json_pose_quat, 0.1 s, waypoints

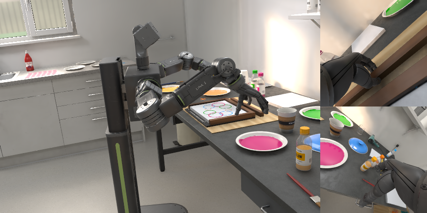R 443 -469 252, 0 0 -100, 100 0 0, 81, tips 13 -10 103, 18 89 104, 3 90 105, -11 90 102, -24 88 86. L 635 291 31, 0 0 -100, -97 -24 0, 18, tips 13 -24 104, 19 -55 105, 5 -54 105, -8 -34 53, -18 -33 48. Base. Camera 118 -1589 645, 0 96 -29, 100 -3 -9
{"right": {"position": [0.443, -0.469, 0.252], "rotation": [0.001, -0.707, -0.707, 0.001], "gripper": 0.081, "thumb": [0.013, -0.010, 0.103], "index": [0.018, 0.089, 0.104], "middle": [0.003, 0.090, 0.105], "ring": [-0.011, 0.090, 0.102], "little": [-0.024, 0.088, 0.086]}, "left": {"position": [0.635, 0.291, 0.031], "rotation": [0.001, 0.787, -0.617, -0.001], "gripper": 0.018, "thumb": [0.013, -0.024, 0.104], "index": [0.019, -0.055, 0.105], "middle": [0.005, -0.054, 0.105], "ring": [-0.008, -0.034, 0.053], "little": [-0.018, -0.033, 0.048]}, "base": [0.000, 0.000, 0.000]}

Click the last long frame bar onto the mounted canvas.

{"right": {"position": [0.443, -0.470, 0.252], "rotation": [0.001, -0.707, -0.707, 0.000]}, "left": {"position": [0.634, 0.290, 0.060], "rotation": [-0.003, 0.787, -0.617, -0.002], "gripper": 0.004, "thumb": [0.013, -0.035, 0.101], "index": [0.019, -0.050, 0.103], "middle": [0.005, -0.047, 0.103], "ring": [-0.008, -0.034, 0.052], "little": [-0.017, -0.033, 0.047]}, "base": [0.000, -0.001, -0.001]}
